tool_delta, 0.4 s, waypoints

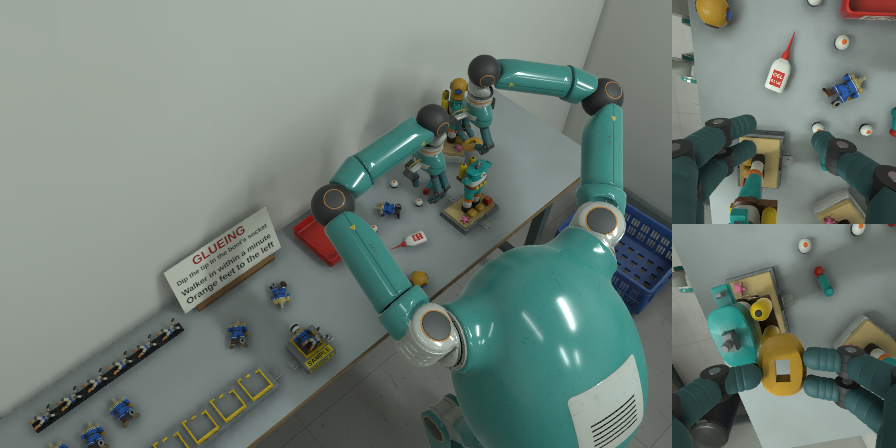R 303 1256 1198, 1 100 0, -49 0 87, 29, tips 0 -25 130, 12 21 131, -12 21 131. L 180 1295 1085, 0 100 0, -67 0 74, 44, tips 0 31 146, 12 -30 147, -12 -30 147. Base. Camera 1475, -3 80 60, 100 3 0

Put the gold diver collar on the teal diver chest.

R482463497500500482486t500508497i500494498m500494498 L500500500500500501501t500500500i500499500m500500500 B500500500
